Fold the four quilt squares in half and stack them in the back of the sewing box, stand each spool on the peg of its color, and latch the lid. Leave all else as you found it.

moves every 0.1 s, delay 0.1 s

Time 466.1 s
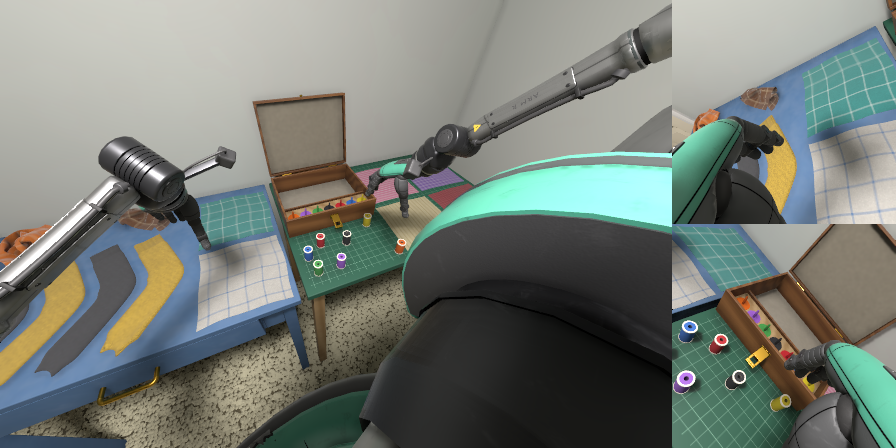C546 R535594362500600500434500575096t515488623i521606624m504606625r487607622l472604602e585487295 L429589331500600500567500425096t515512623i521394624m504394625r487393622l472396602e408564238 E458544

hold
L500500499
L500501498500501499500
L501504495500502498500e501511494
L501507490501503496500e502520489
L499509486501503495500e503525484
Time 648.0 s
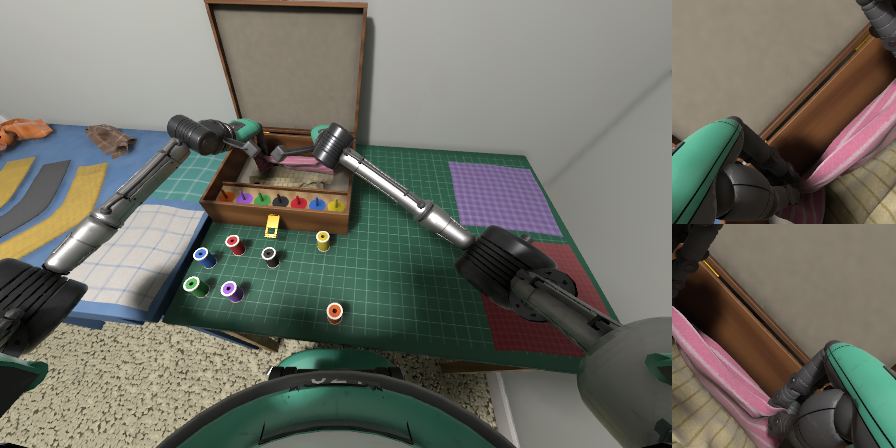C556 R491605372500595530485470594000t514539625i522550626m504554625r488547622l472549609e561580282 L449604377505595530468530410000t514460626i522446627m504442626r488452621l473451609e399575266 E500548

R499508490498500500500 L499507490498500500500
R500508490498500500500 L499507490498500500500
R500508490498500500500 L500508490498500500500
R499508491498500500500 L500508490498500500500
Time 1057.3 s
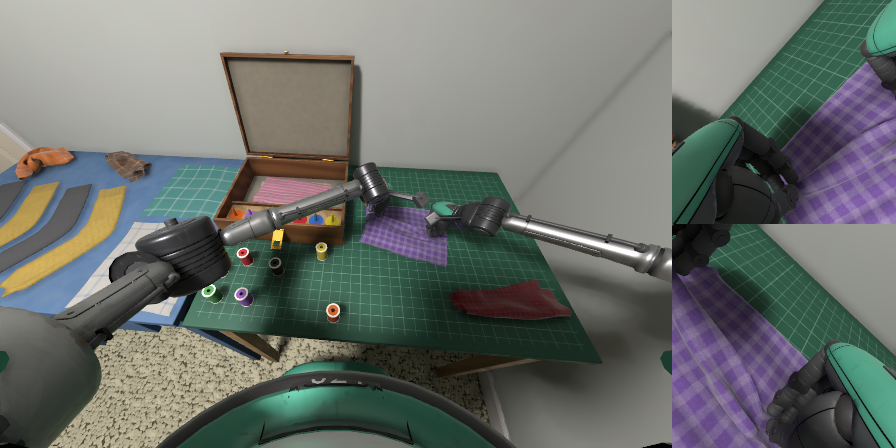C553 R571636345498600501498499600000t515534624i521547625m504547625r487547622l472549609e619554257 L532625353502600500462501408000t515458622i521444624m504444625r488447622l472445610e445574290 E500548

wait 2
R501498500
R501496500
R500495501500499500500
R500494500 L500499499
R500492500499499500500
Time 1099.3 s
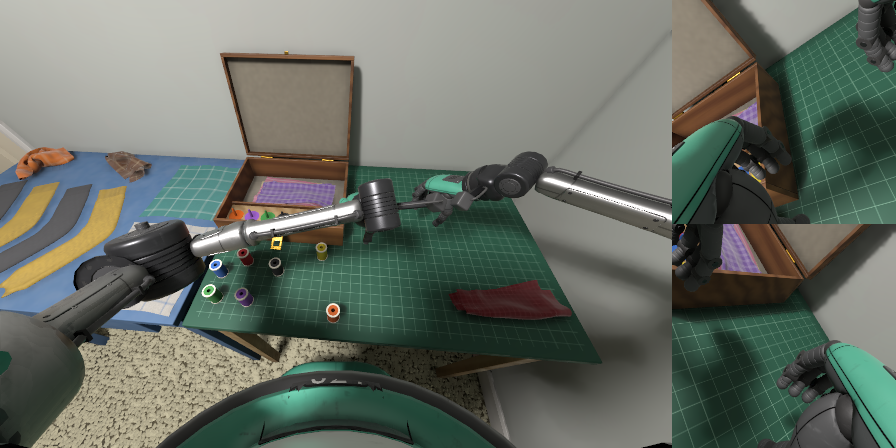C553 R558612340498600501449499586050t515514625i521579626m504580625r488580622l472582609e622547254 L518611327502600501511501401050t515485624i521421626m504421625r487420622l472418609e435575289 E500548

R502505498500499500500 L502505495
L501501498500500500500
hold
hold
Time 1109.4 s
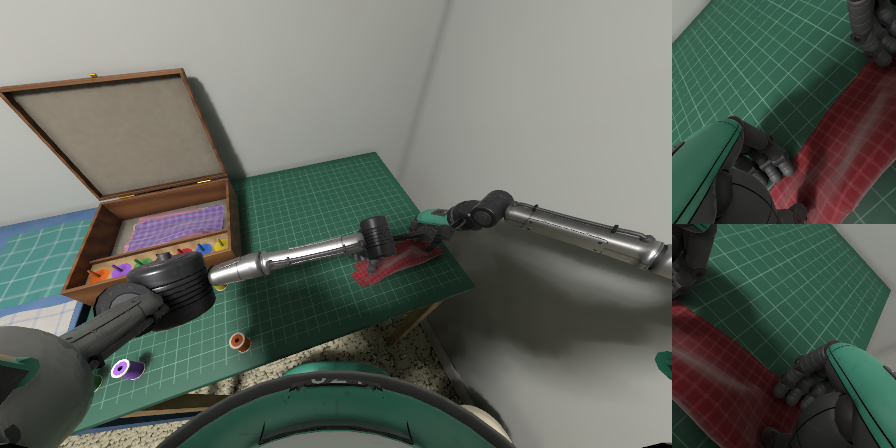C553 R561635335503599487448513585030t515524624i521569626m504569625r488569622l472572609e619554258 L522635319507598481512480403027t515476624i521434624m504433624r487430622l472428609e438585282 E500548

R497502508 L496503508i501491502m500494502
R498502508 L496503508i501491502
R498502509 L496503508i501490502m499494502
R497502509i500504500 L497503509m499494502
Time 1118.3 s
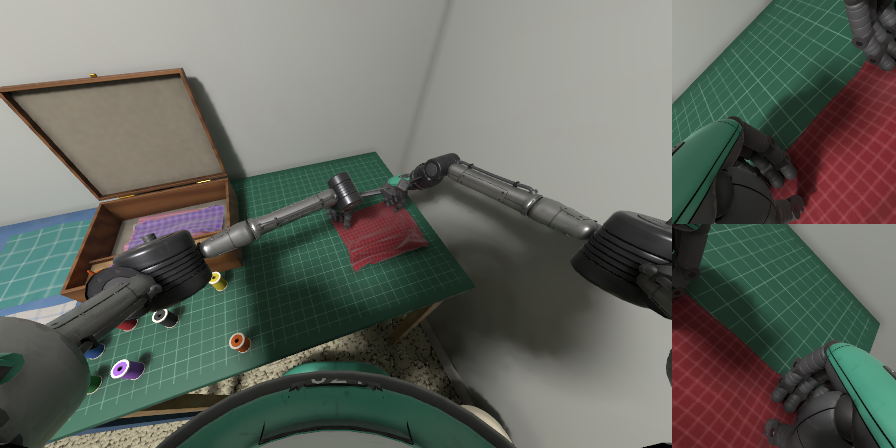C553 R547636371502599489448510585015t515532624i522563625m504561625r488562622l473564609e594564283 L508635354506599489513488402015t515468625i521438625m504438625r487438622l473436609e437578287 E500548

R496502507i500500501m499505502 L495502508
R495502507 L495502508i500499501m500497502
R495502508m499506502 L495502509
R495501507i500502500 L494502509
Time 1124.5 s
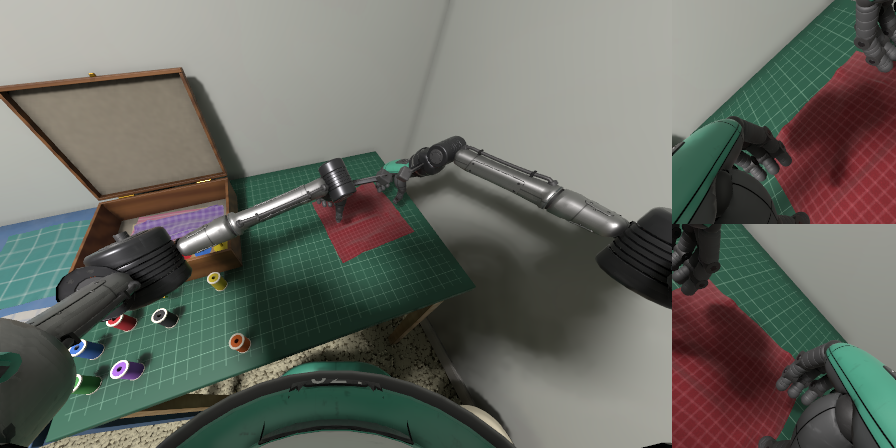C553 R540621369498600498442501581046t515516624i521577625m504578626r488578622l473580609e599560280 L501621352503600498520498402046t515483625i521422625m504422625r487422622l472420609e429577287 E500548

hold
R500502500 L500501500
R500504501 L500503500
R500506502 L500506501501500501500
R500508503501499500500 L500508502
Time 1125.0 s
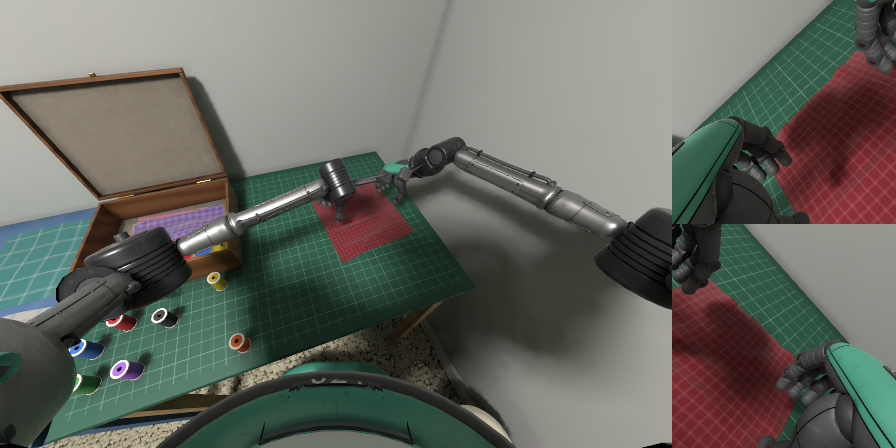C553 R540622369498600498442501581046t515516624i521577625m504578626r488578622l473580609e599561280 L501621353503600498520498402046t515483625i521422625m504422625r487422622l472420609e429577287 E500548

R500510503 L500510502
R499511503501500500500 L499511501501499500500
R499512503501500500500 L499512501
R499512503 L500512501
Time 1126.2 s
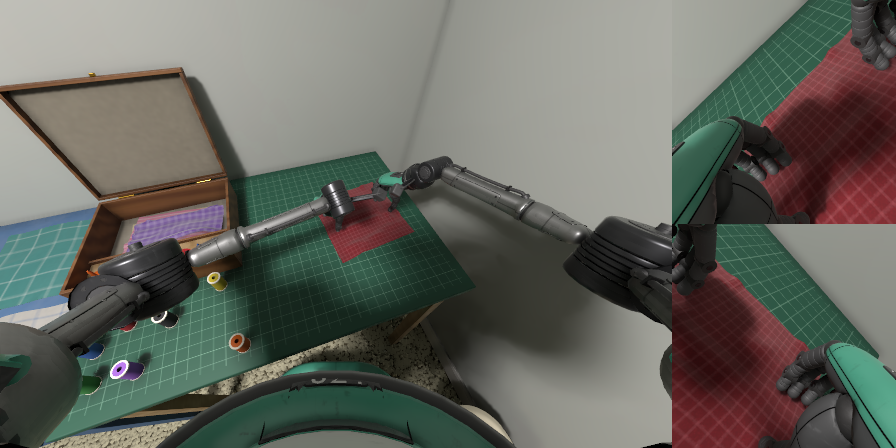C553 R539635372498600499441499581046t515516624i521577625m504578626r488578622l473580609e593566282 L501634354502600500520500402046t515483625i521422625m504422625r487422622l472420609e431580284 E500548

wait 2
R500500500
R500501500 L500501500
R500502500 L500502499
R500502500 L500502499
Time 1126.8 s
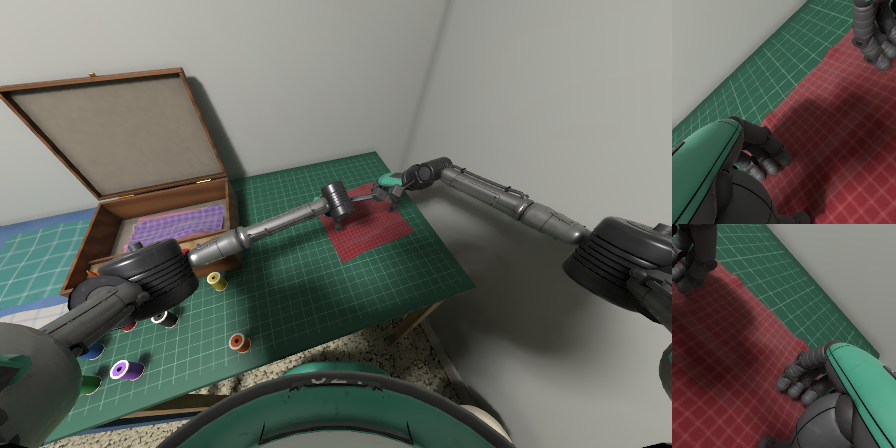C553 R539635372498600500441499581046t515516624i521577625m504578626r488578622l473580609e593566282 L501635354502600500520500402046t515483625i521422625m504422625r487422622l472420609e431581284 E500548

R500502500 L500501500
R500502499 L500502500
R500503499
L500502500
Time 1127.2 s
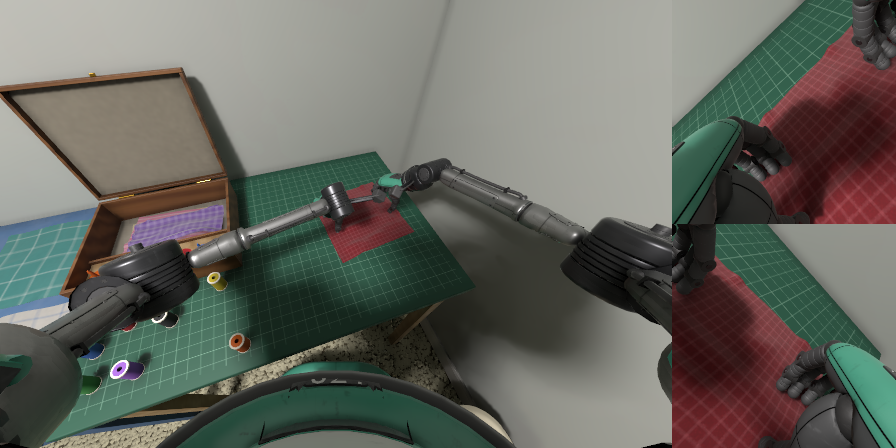C553 R539636372498600500441499581046t515516624i521577625m504578626r488578622l473580609e593567282 L501636354502600500520500402046t515483625i521422625m504422625r487422622l472420609e432581284 E500548

Rm499499499
L500502500
R500502500
Rm500500501 Lm500500501
hold
Rt500500501 Li500500501m501501501
R500503500 L500503500
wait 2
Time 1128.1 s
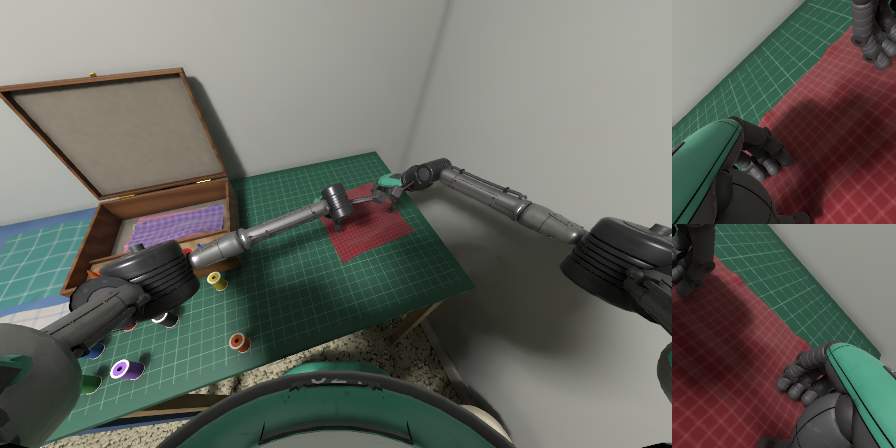C553 R539636373498600500441499581045t515516625i521577625m504577626r488578622l473580609e593567282 L501636355502600501520500402045t515484625i521423626m504423625r487422622l472420609e432581284 E500548

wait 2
R500503499499499500500 L500503500500500500500i500500499
Rt501499500
R500503500500500500500 Lm500499501
Lm500499500
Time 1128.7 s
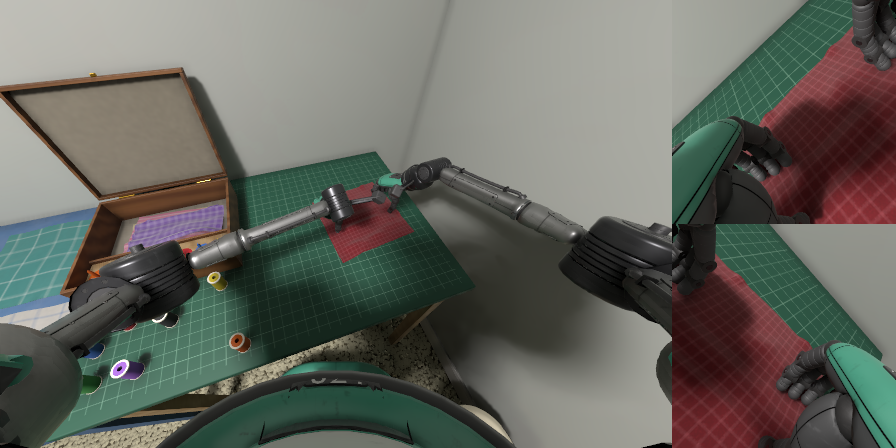C553 R539636373499600499440500580045t515517625i521577625m504577626r488578622l473580609e592567283 L501636355502600501521501402046t515484625i521423625m504423625r487422622l472420609e432581284 E500548

Rt500499499m501501499
hold
Li500500501
hold
Lm500499501
Rm499500501
Rt500500501
Lt500500499
L500503499500500501500i500499499
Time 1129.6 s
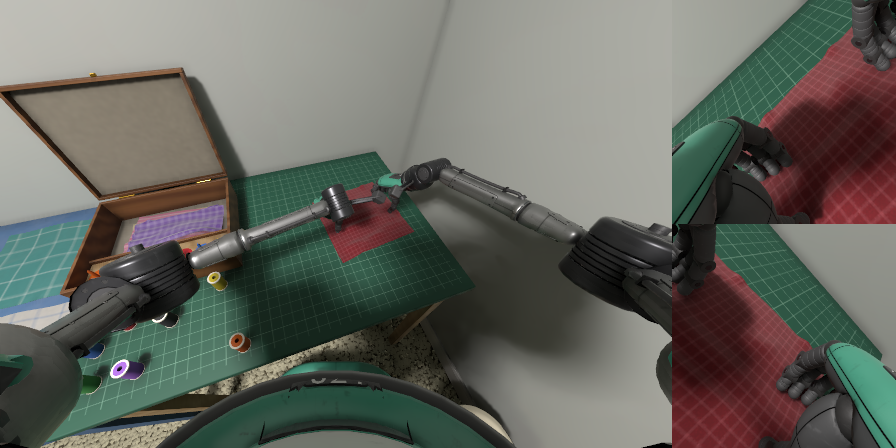C553 R539636373499600499441500580046t515516624i521577625m504577625r488578622l473580609e592567283 L501636355502600501521501402046t515484625i521423626m504423625r487422622l472420609e432581284 E500548

R501504500 Lm500498500
hold
L500503500t500500501
R500503499 Li500500501
Rt500499500 Lm500499501
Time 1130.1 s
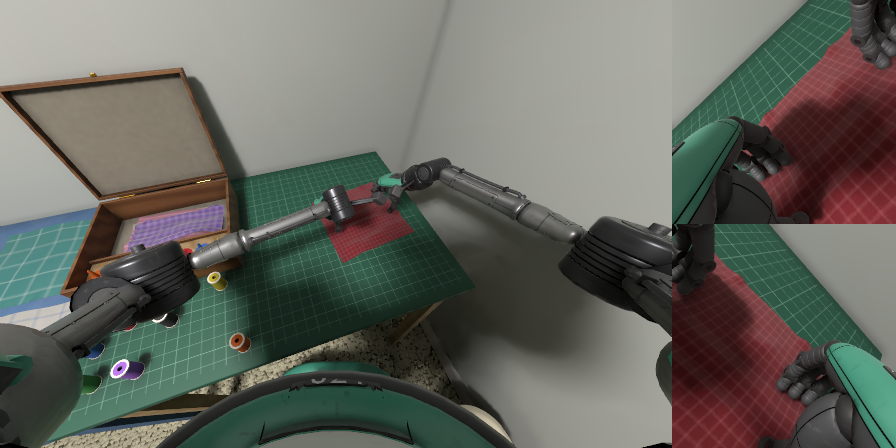C553 R539636373499600499441500580046t515517625i521577625m504578625r488578622l473580609e592567283 L501636355501600502521501402046t515483624i521422625m504422625r487422622l472420609e432581284 E500548

Rm501500500
R500504500
hold
L500503500500500500500
Lt501501500
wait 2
Rt500505500i500495500m500495500r500494499l500496500 Lt500495500i500506500m500505500r500506500l500506500
hold
Ri500495500r500495500l500496500 Li500506500m500506500r500506500l500505500
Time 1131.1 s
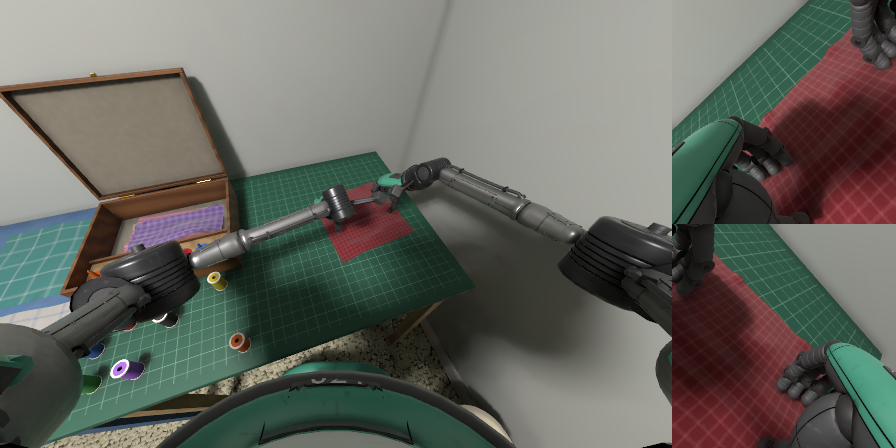C553 R539636373499600499441500581044t515516625i521574625m504576625r488574622l472578609e592567283 L501635355501600502521502402044t515483625i521425626m504423626r487425622l472423609e432581284 E500548

Rt500505500i500495500m500495500r500496500l500496500 Lt501495500i500505500m500506500r500504500l500504500
Rt500506500m500495500l500495500 Lt501495500m500506500
R500503500 Lt501494500
Rt500503500m500499500r500498500l500497500 Lt500497499i500502499m500502499r500501500l500502500
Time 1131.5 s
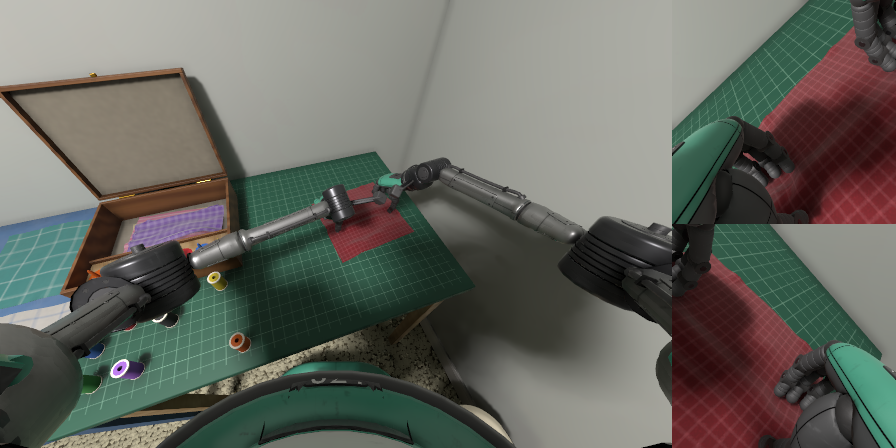C553 R539636373499600499441500580037t515517625i521569625m504570626r488570621l472572609e592567283 L501635355501600502521502402036t515481625i521431626m504427626r487431622l472428609e432581284 E500548

Rt500510498i500496499m500498499r500494500l500494500 Lt501491499i500506499m500504499r500507500l500507500
Rt501517497i500492499m500497499 Lt501485497i500509498m500505498
Rt501521496i500491498m500495499l500496500 Lt502480496i499509498m500505499
Rt501517496i500493498m500496499r500497500l500497500 Li499507498m500504499r500503499l500503500
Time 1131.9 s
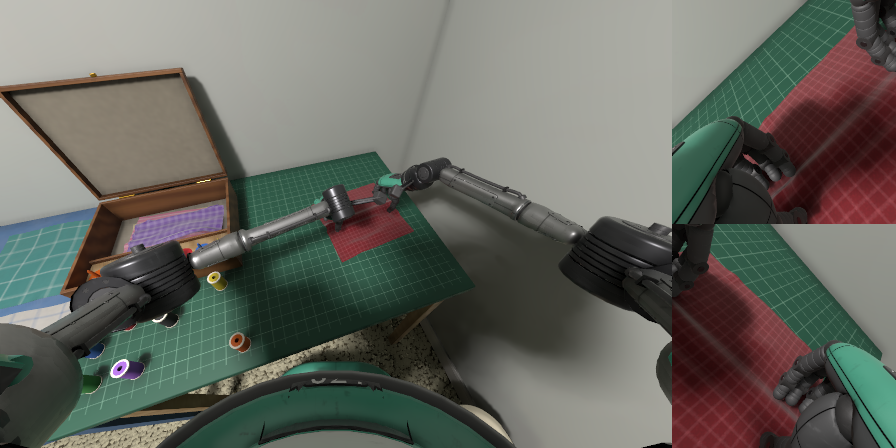C553 R539636373499600499441500580023t515527623i521563624m505567625r488564621l472566609e592567283 L501636354501600501521501402022t515473624i521439624m504432624r487437622l472435609e432581284 E500548

R499503500t500507498i500496499m500496499r500496500l500496500 Lt501494499i500503500r500503500l500503500
R500503499t500498501i500499501m500497500r500496500l500496500 L500502499t500503501i500500501r500503500l500503500
Rt499494502i500501501r500497500 L500502499t499506502m500501501r500503500l500503500
Rt499493502i500502501r500498500l500498500 Lt499505502
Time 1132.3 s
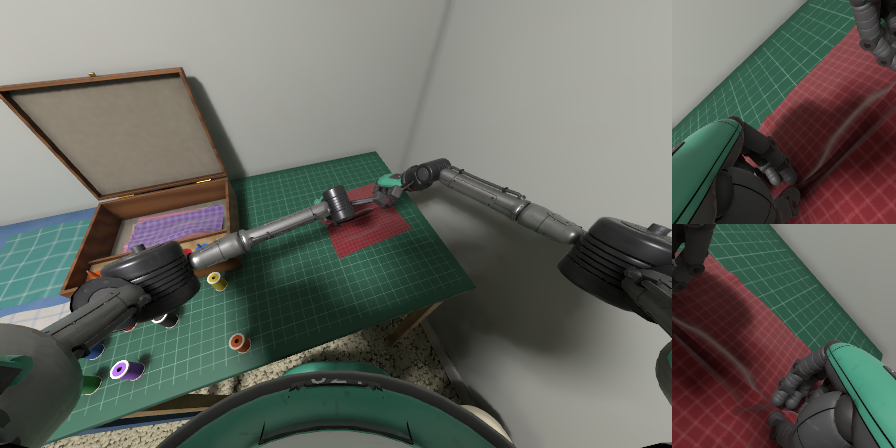C553 R539636373498600499441500580008t516538621i521558623m505564624r488560621l472562609e592567282 L501636354501600502521502402008t516463622i521443624m504435624r487440622l472438609e432581284 E500548

Rm500498501r500498500l500498500 L500503499t499504501i500498501r500502500l500502500
R501504499t500496501 Lr500502500
Ri500501501 Lt500504501l501502500
Rt500497501r500499500
Rl500499500
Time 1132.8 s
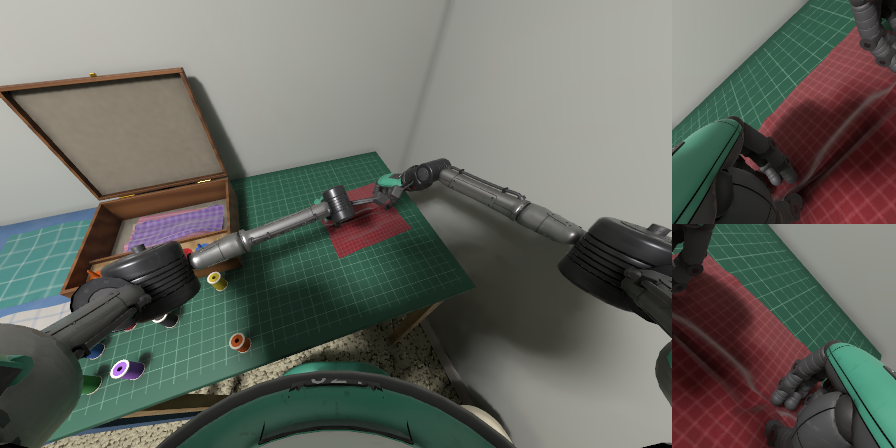C553 R539636373498600500441499580016t515531623i521559625m504564625r488557621l472559609e592567283 L501636355501600502521502402013t515467623i520442624m504435625r487443622l473442609e432581284 E500548

Lt500504501
Rt500502500i500499500m500497500r500499500 Lt500500501i501500500m500502500
R501504498t501506499i500497499m500496499 Lt500496499i500503500m500503500
Rt501507499i500496499l500499500 L500503499t500495499
Rt500506499i500496499m500495499r500499500 Lt500494498i500503499m500504499r500501500
R501503498 Li500503499l500501500
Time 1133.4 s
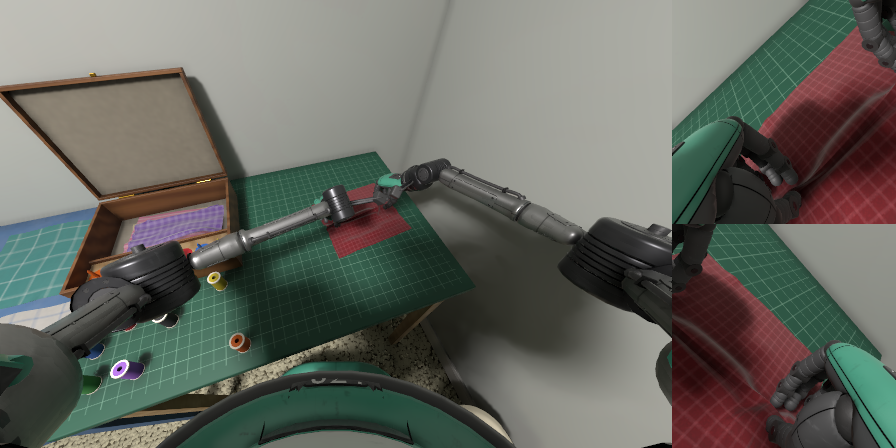C553 R539636373498600500441499580007t516537622i521556624m504563625r488556621l472558609e592567282 L501636355501600502521502402007t516463622i521445624m504436625r487443622l473442609e432581284 E500548

Rt500502500i500498500r500499500l501499500 L500502498m500504500r500502500
Rt500502500m500496500r500498500l501498500 L500502498t500499500
Ri500498500m500496500
Rt500503499m500495499r500498500l500498500 Lt500499500i500501500l500501500
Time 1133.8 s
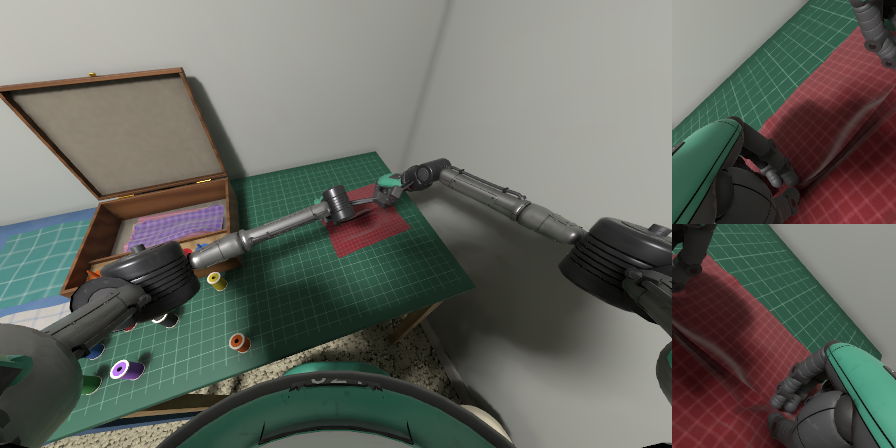C553 R539636373498600500441499580004t516539622i521554624m504561625r488554622l473557609e592567282 L501636355501600502521502402004t516461622i521446624m504437625r487445622l473443609e432581284 E500548

Ri500498499m500495499r500498500l500498500 Lt500498500m500504499
Rt500503499i500498499 Li500502500r500501500
R501503499 Ll500501500
Rr500499500l500499500 Lt500498500m500503500
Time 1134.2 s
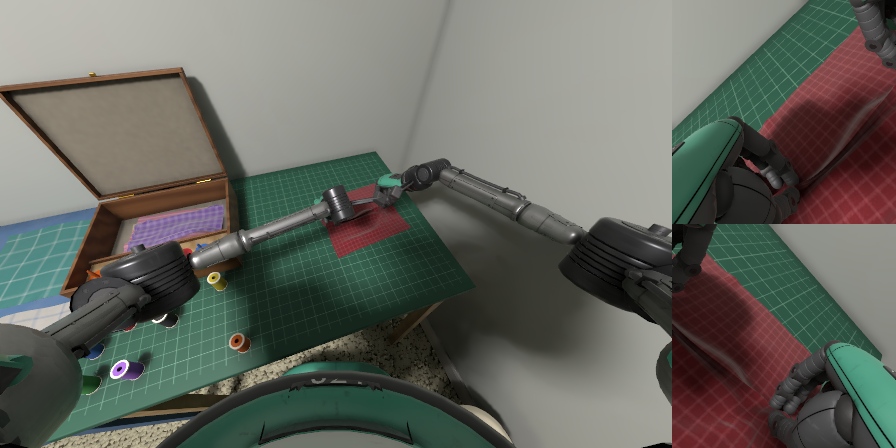C553 R539636373498600500441499580001t516539622i521553624m504559625r488552622l473554609e592567282 L501636355501600502521502402002t516461622i521446624m504440624r487446622l473444609e432581284 E500548

Rm500497500 Lt500497499i500503499m500503500r500501500l500502500
Lr500502500
Lt500497499i500504499l500502500
Rm500497499
hold
Rt501506498i499496499m500496499 L500502499t501493498i499506498m500502499
R502501499t501507498i499495499 L500500499t501492498r500501500
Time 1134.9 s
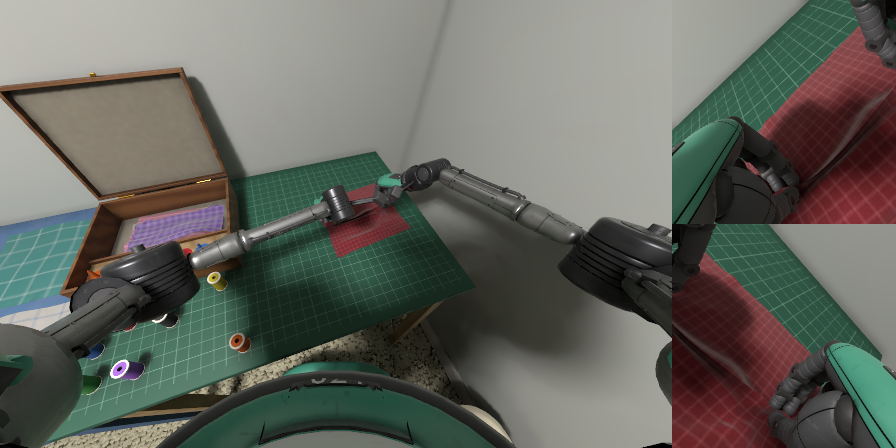C553 R539636373498600500441499580001t516540622i521553624m504558625r488552622l473554609e592567282 L501636355501600502521502402000t515460622i521447625m504443624r487448622l473446609e432581284 E500548

R502498499 L500497499i499507498
R501494499500500499500t501507498m500496499r500499500l500499500 L500493500499500501500t501492497m500501500l500501500
R500490500t501508497i500494498r500498500l500498500 L500489500t501492497m500502500r500501500
R500488500500501499500i500493498m500498500 L500487500498499501500t501491497i500508497l500502500
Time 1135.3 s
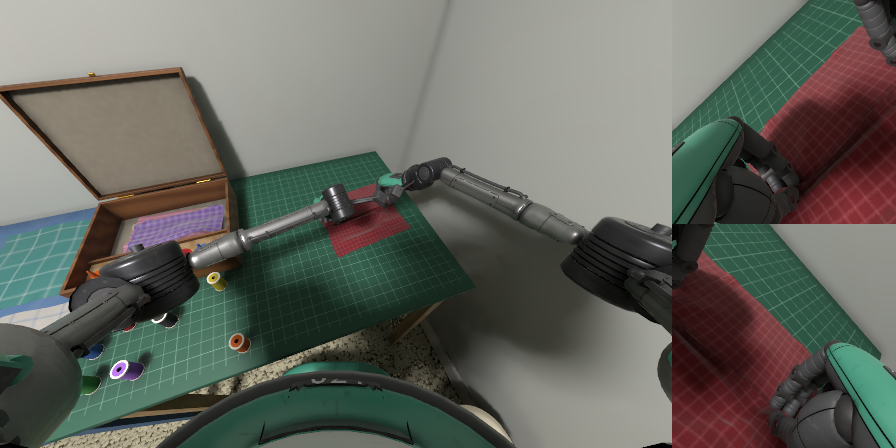C553 R539635372499600499441500580000t515540622i520553625m504554624r488551622l473553609e593566282 L501634354501600501521501402000t515460623i520447625m504445623r487449622l473447609e432581284 E500548

R500487499501501499500 L499487500r500501500
R500487499501500500500m500498499 L500487499500500501500r500501500
R501487500t501509497m500498499r500499500l500499500 L500487499t501491497i499508497
R501487500501500501500 L499487499502500500500r500501500
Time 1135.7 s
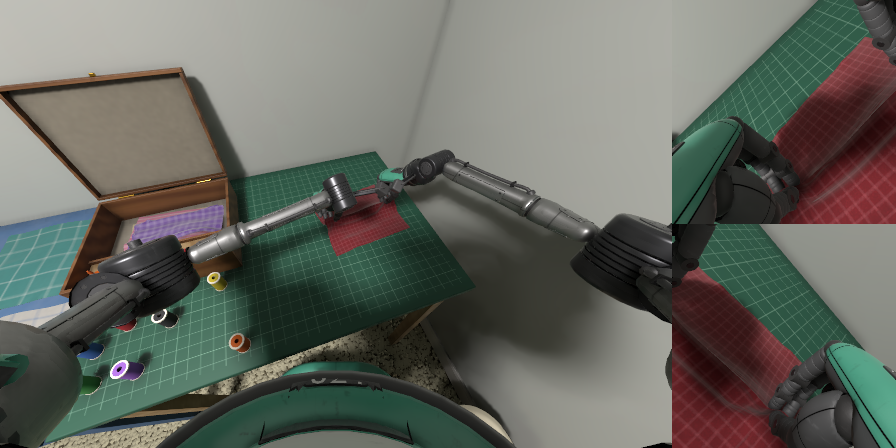C553 R539629372500600501441499581000t515540622i521553625m504553624r488550622l473552609e595564282 L501628354499600500521500402000t515459623i521447625m504446624r487450622l472449609e432579285 E500548

R500487500i499493497 L499488500
R500489499501500500500 L499489499501500501500m501501500
R500491500501500500500 L500491499
R501494500501500500500 L500494500
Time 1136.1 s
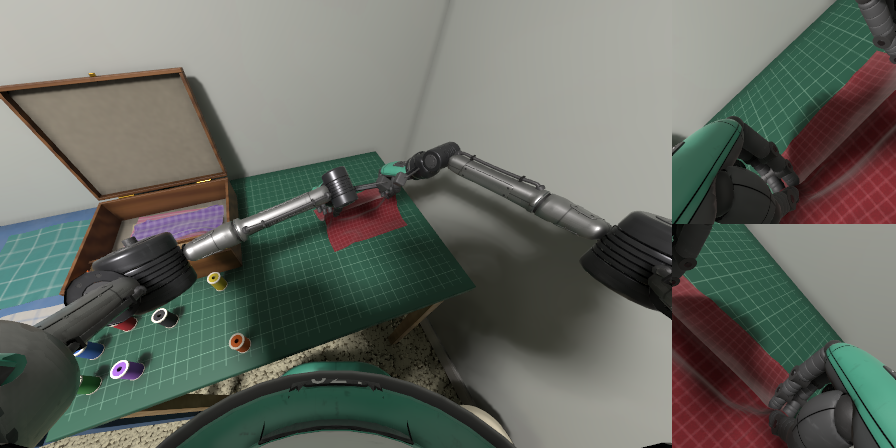C553 R539624372499600502441498581000t515540622i520553625m504553624r488549622l472551609e597563281 L500623354499600502522503402000t515459623i521447625m504446624r487451622l472449609e431578286 E500548

R501496500 L500496500i500509497m500501500
L500498499501500500500
Lt501490497l500501500
L499501500500500500500r500501500
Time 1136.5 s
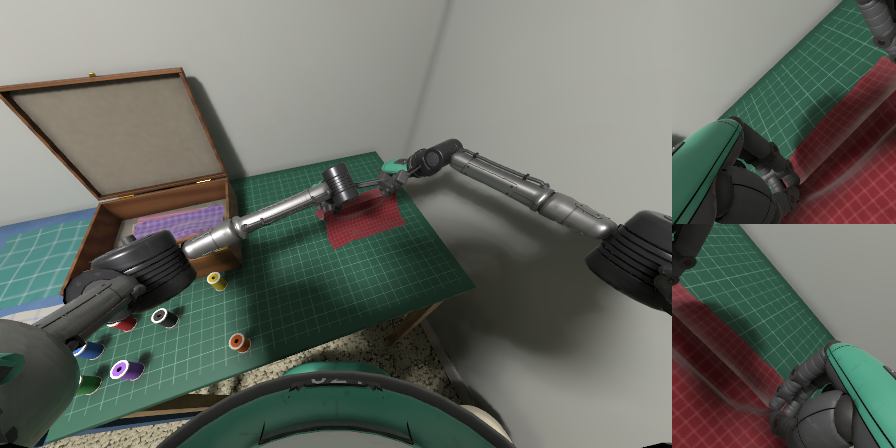C553 R540623372499600503441497581000t515540622i520553625m504553624r488549622l472551609e597562281 L500622354499600503521503402000t515460623i522447625m504447624r487451622l472449609e431578286 E500548

Lm500502500
L500500500i498510497l500501500
Lt501489496m500502499r500501500
Lm500502499l500501500
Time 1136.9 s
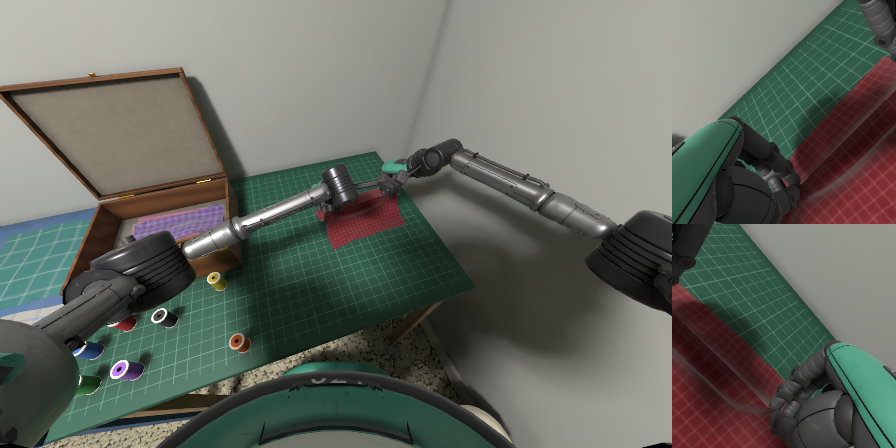C553 R540623372499600503441497581000t515540622i520553625m504553624r488549622l472551609e597562281 L500622354499600503521503402000t515460623i521447626m504447624r487452622l472450609e431578286 E500548

Li499510496r500501500
hold
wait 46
R500497500 L500497499
R500494500501500501500 L500494499501500500500
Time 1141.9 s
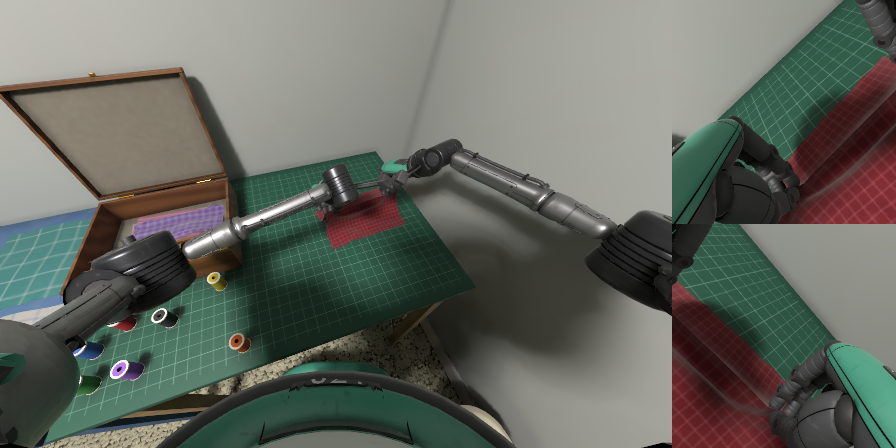C553 R540622372499600503441497581000t515540622i520553625m504553624r488549622l472551609e598562281 L500622354499600503521503402000t515460623i521447626m504448624r487453622l472451609e431578286 E500548

R500490499502500501500 L499490500502500501500
R500488499502500501500 L500488500502500501500e498494504
R501485500502500501500 L500485500502500501500
R501483500503500501500 L500484500502500501500
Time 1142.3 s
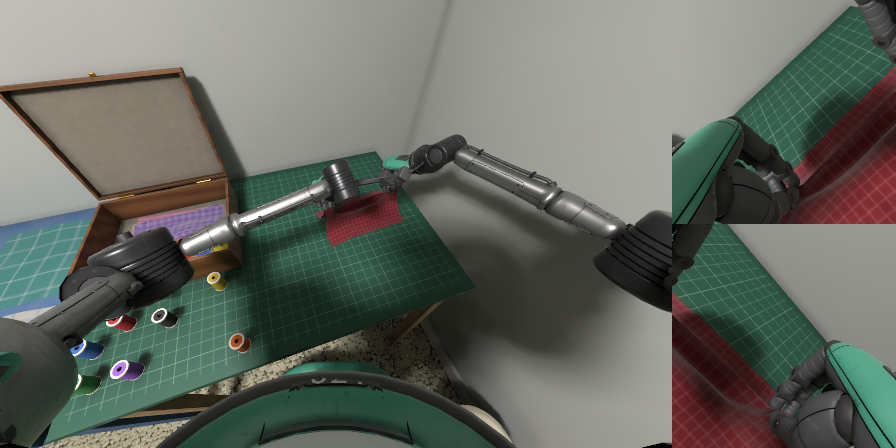C553 R540617372498600506441494581000t515540622i520553625m504553624r488549622l472551609e600561280 L500617354498600506522506403000t515460623i521447626m504448624r487453622l472451609e430576287 E500548

R500482500503500501500 L500483499503500501500
R500482500503500501500 L500483499503500501500
R500483499503500501500 L499483500503500501500
R500483499503500501500e506492498 L499483500503500501500
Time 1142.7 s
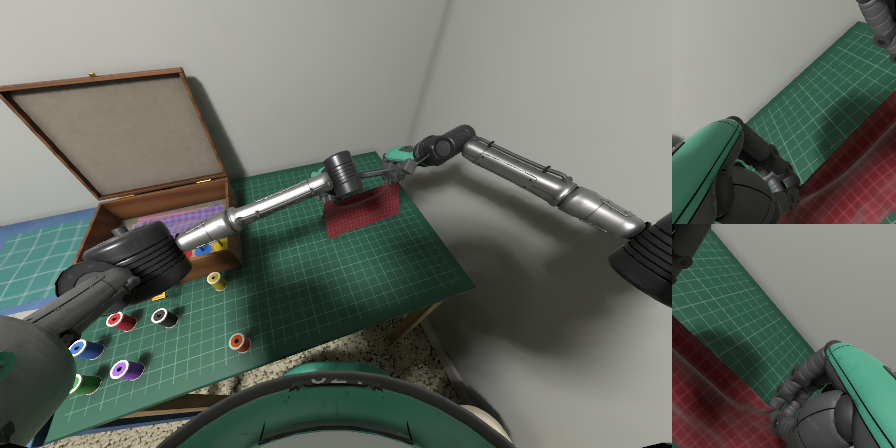C553 R540610372496599511441489580000t515540622i520553625m504553624r488549622l472551609e602559278 L500609354496599510521511403000t515460623i521447626m504448624r487453622l472451609e429574288 E500548

R500483500503500501500 L500483499502500501500
R500483500502499501500 L500483499502501501500
R500485499502499501500 L500485499502500501500
R500486499502500501500 L500486500502500501500
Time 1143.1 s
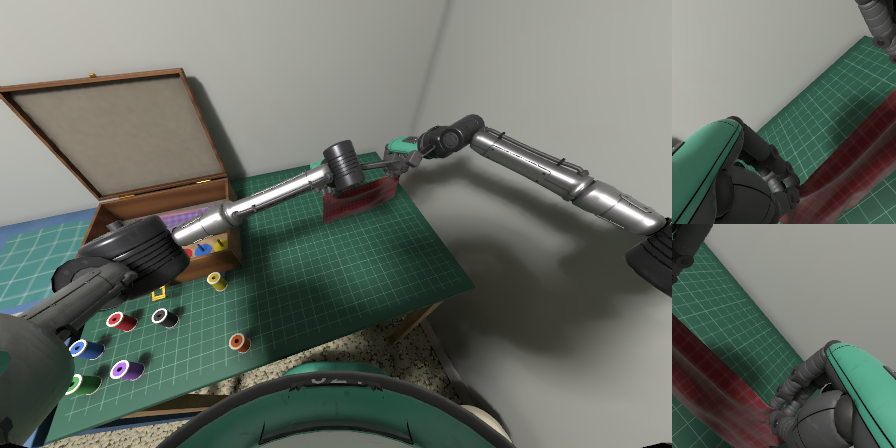C553 R539603372495599515441485579000t515540622i520553625m504553624r488549622l472551609e604557277 L500602354495599514521515403000t515460623i521447626m504448624r487453622l472451609e429573289 E500548

R500490500 L500490500502500501500
R500493500501500501500 L500493500
R499496500
hold
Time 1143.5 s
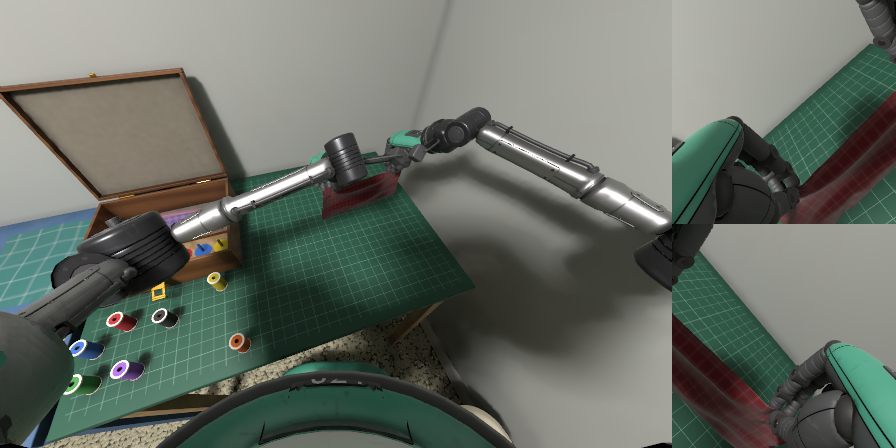C553 R539600372494598516441483579000t515540622i520553625m504553624r488549622l472551609e605556277 L500599354494599516521517404000t515460623i521447626m504448624r487453622l472451609e429572290 E500548

hold
hold
hold
hold
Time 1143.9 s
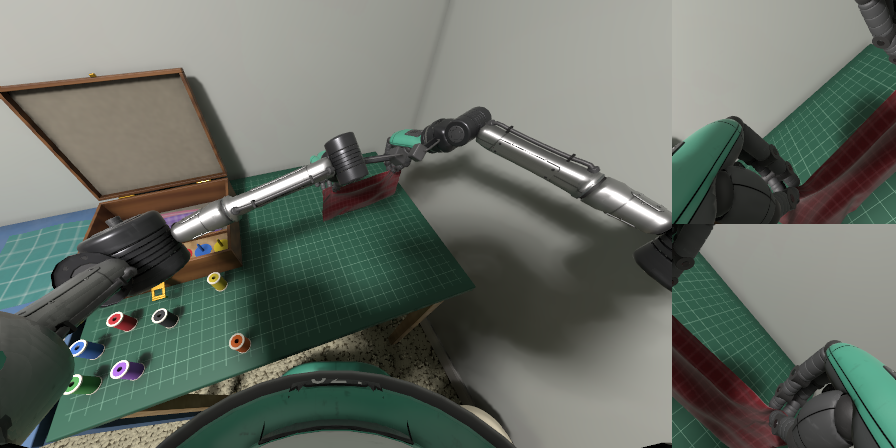C553 R539600372494598516441483579000t515540622i520553625m504553624r488549622l472551609e605556277 L500599354494599516521517404000t515460623i521447626m504448624r487453622l472451609e429572290 E500548

hold
hold
hold
hold
R498499499501501500500 L496498500501501500500
